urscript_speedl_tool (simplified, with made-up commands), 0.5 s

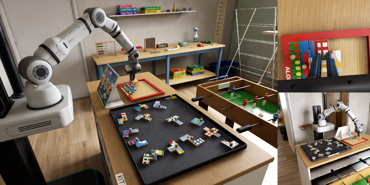R -76 475 1273, -13 95 28, 91 1 41, 10. Base. Camera 536, -2 42 91, 100 5 0

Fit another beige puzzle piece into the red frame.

speedl(in_tool([-0.008, 0.000, 0.024, 0.00, 0.00, 0.00]), a=5)
rq_move(254)
set_base([0.000, 0.000, 0.000])
